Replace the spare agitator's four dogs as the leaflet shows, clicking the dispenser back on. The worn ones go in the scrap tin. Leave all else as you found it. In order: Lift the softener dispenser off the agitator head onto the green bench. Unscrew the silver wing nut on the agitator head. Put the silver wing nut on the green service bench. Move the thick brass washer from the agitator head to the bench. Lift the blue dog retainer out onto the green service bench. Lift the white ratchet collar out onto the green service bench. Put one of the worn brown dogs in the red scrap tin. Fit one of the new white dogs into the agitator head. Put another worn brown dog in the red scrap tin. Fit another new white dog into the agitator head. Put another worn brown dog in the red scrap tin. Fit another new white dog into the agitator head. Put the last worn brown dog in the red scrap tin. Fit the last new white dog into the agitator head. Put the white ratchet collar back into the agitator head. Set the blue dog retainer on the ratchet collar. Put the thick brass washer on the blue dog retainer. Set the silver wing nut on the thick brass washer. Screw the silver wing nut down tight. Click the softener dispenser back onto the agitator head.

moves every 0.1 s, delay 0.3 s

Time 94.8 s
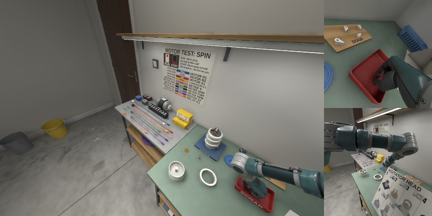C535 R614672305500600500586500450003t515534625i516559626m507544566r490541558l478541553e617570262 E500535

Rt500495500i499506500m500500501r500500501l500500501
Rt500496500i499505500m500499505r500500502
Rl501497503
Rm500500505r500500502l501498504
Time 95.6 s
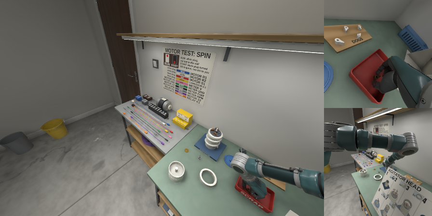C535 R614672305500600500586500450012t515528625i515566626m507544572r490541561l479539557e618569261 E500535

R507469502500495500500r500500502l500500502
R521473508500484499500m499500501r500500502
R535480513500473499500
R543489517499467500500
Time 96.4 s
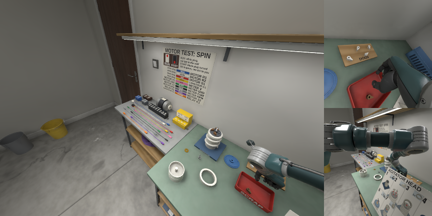C535 R630656311499600499599501487011t515528625i515565626m506543574r490541565l479539559e622564247 E500535

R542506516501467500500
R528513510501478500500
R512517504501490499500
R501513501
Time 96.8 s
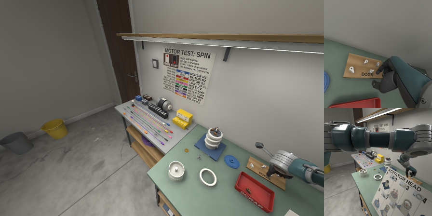C535 R651658320499600499591501541011t515528625i515565626m506543574r490540566l479539559e623563240 E500535

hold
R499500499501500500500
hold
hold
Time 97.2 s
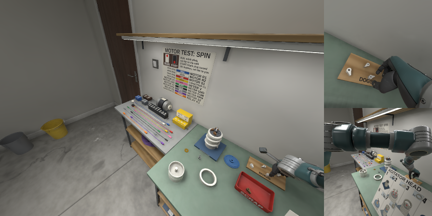C535 R654663321500600500587500549011t515528625i515565626m506543574r490540566l479539559e623564242 E500535

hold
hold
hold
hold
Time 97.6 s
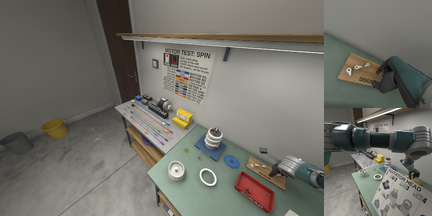C535 R654663321500600500587500549011t515528625i515565626m506543574r490540566l479539559e623564242 E500535

hold
R496492506500495500500t500501500i500499500
R492486516500489500500
R487489530500480500500e498499514
R483498538500474500500e496500527
R486507532500478500500
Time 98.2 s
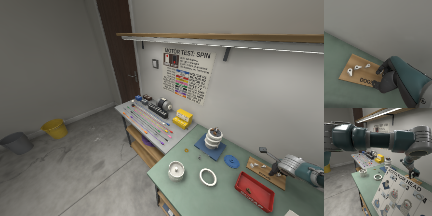C535 R653661323500600500585500553011t515529625i515565626m506543574r490540566l479539559e623564242 E500535

R492511518500487499500
R496509505
hold
hold
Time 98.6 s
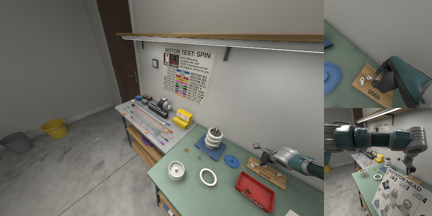C535 R648662336500600499564500577010t515529625i515565626m506543574r490540566l479539559e621564251 E500535

hold
hold
hold
hold
R498499499
